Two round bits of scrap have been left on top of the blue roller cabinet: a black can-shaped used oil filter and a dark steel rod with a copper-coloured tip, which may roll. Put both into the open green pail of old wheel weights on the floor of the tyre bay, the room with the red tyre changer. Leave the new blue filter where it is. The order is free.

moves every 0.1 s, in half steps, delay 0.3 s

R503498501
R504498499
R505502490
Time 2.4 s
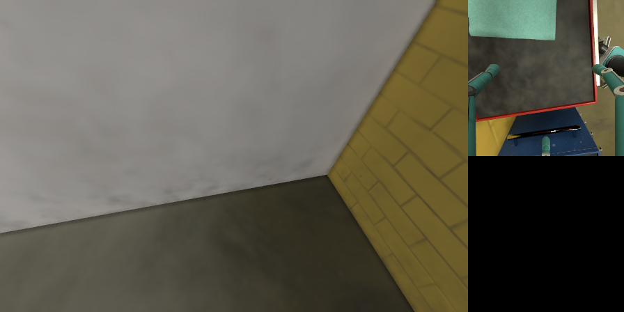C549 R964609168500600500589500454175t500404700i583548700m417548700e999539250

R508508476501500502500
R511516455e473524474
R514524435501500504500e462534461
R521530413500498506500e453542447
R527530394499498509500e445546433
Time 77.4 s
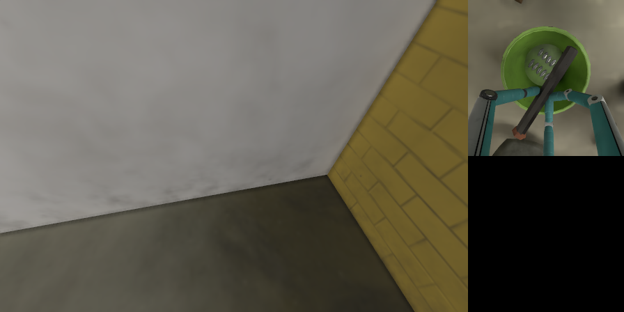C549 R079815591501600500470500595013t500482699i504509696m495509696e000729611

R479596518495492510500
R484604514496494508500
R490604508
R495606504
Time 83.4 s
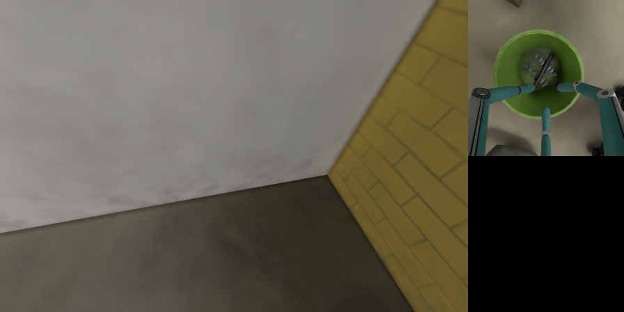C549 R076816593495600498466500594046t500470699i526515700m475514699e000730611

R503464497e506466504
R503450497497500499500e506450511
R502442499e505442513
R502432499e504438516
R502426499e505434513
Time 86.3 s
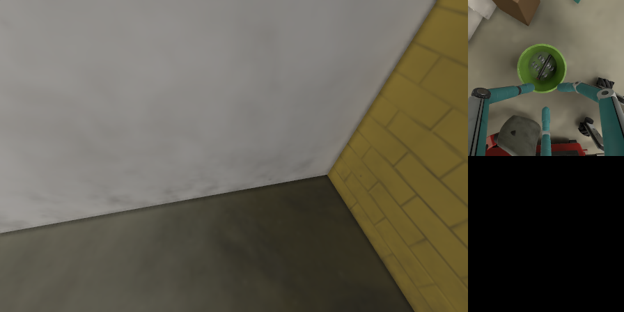C549 R076759593495600498466500594046t500470699i526515700m475514699e000666629

hold
R500494500
hold
hold
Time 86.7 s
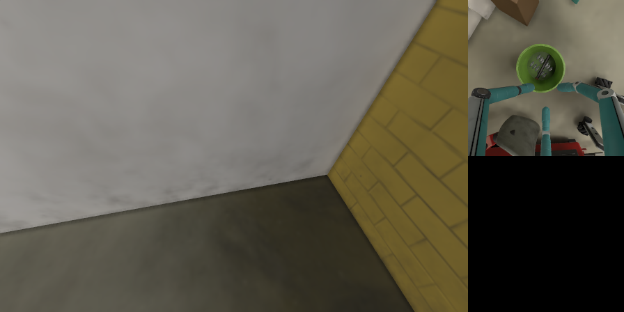C549 R076759594495600498466500594046t500470699i526515700m475514699e000665630

hold
B497501501
B490501503
B481501504
R500494504 B473502506
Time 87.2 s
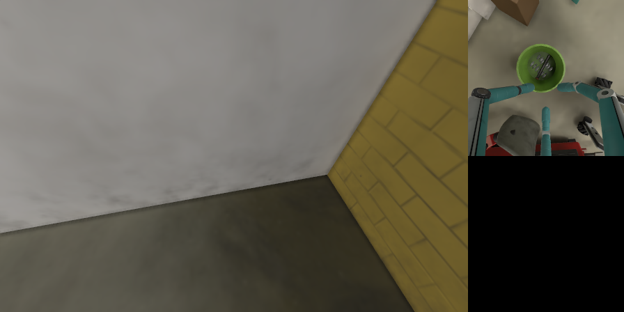C549 R076759594495600498466500594046t500470699i526515700m475514699e000665630

B465503507
B457503509
B450503510
B445503511
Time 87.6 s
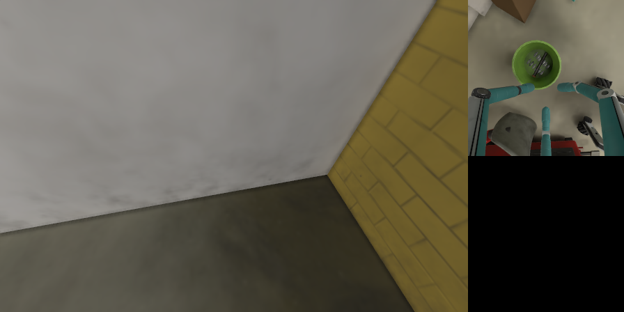C549 R073759603495600498465500594046t500470699i526515700m475514699e000665639

B440503512
B435504513
B431504514
B428505515
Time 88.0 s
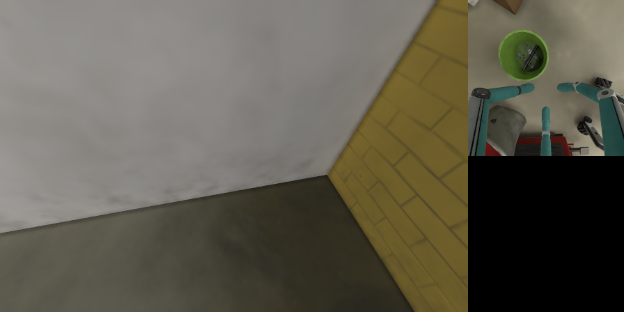C549 R067759624495600498462500592046t500470699i526515700m475514699e000665657

B426504515
B425504515
B425504515
B425505515
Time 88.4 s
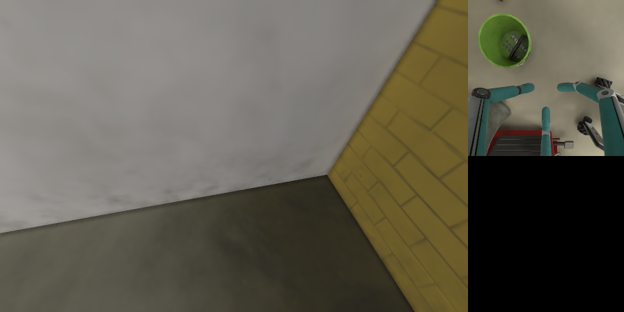C549 R058759648495600498458500591046t500470699i526515700m475514699e000665675

B427505515
B430504515
B434504514
B438504513
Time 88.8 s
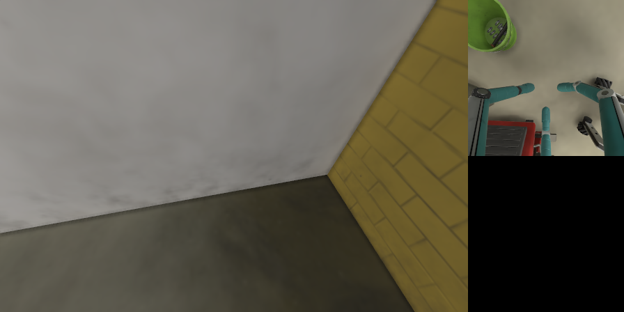C549 R047759677495600498454500589046t500470699i526515700m475514699e000665700

B443503511
B449503510
B455503509
B462503508
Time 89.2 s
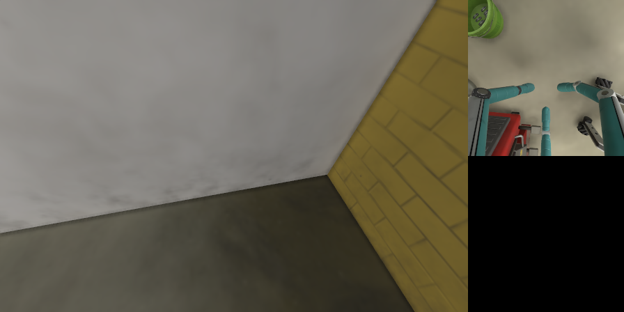C549 R035758704495600497451500587046t500470699i526515700m475514699e000665727

B470502506
B478501504
B486501503
hold
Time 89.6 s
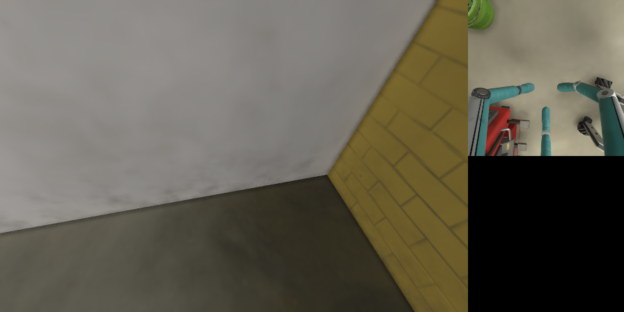C549 R028758718495600497449500586046t500470699i526515700m475514699e000665739

hold
hold
R507454514489492498500t500494500i505503500m495503500 B500500500
R517412528478484498500t500489500i510506500m490506500
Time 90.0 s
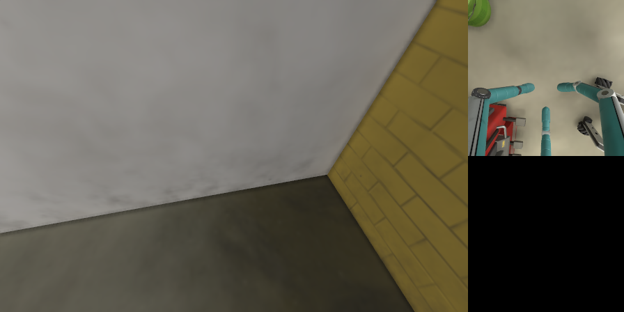C549 R027759722495600497448500586046t500470699i526515700m475514699e000665742

R523378539471478496500t500485500i514508500m486508500
R525372544468476495500t500484500i515509500m484509500
R524372542468476495500t500483500i515509500m484509500
R526370542468474495500t500488500i511506500
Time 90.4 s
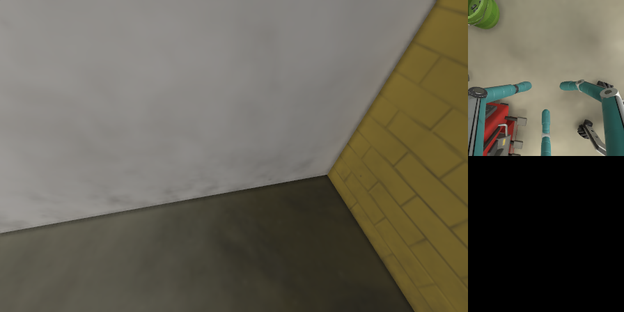C549 R029748724497599487442509581068t500459699i535520700m466520699e000662740

R524370542467476497500
R523370540467476497500
R523372540467476497500
R523370540469476497500
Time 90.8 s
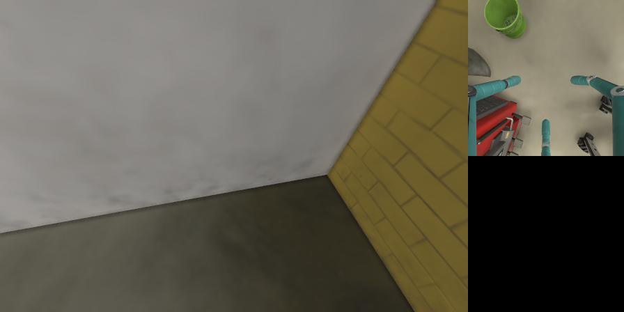C549 R034726729504595469432525569102t500442699i550529700m450529699e000658737

R523370540469476497500
R523372540466476495500
R525372540466474495500e544426480
R525372540466474495500e548390469
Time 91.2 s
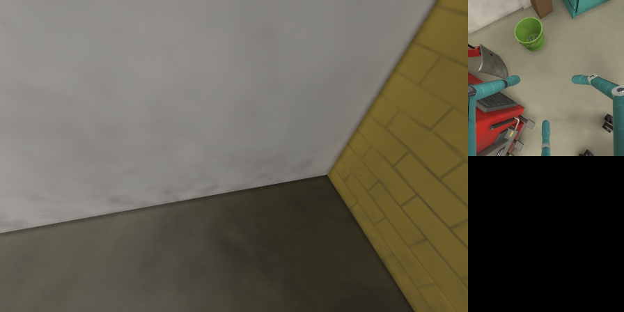C549 R037707734510589455425537555103t500442699i550529700m450529699e000653735

R525370540468476495500e551358466
R522374541469476497500e552342472
R521374539469476497500e547334483
R520374537467476497500e542326493
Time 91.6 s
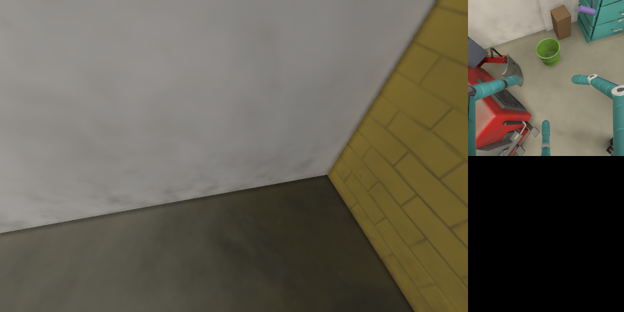C549 R042685739521578441420548535103t500442699i550529700m450529699e000642732

R522374537469476497500e540320509
R522374537469476497500e532312522
R522374537469476497500e521308535
R522374537468476495500e513316546
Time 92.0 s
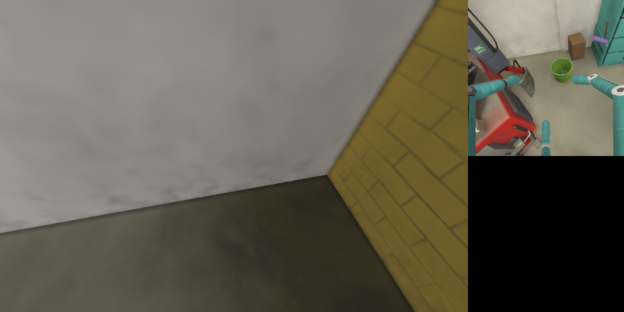C549 R047661746533563430418556511103t500442699i550529700m450529699e000608729

R520374537468476495500e503348548
R521374535468476495500e493386539
R521374535469476497500e487418528
R521374535469476497500e480430522
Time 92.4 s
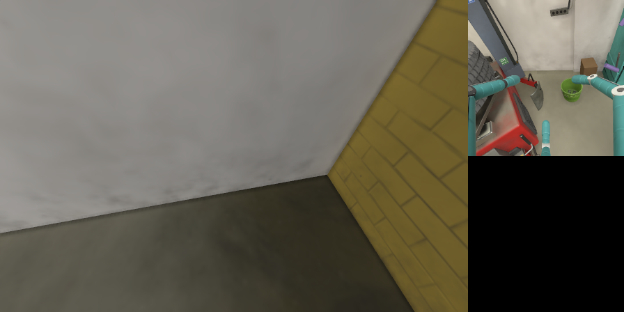C549 R051642750544550426419558491103t500442699i550529700m450529699e000584734

R523374534466476495500
R523374534466474495500
R522372537466474493500
R521380533468476495500
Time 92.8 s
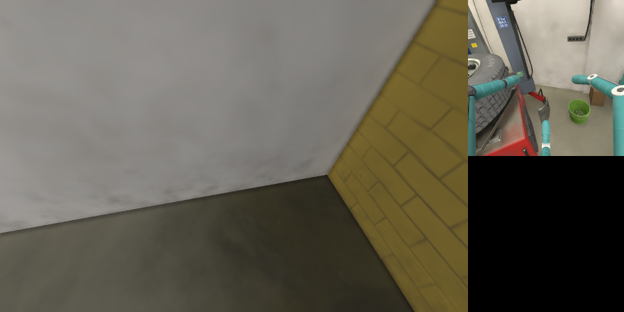C549 R056618756557534425423555467103t500442699i550529700m450529699e000564741

R515414524477484496500
R509452514
hold
R501496504
